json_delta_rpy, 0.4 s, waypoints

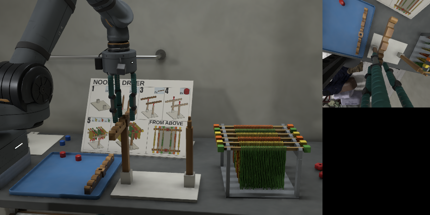R 313 453 232, 1 1 -100, 50 86 1, 45. Base. Camera 625 -713 581, -16 95 -26, 99 16 -2

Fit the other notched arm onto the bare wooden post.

{"arm": {"position": {"x": -26.7, "y": 14.8, "z": 39.6}, "grip": 0.38}}
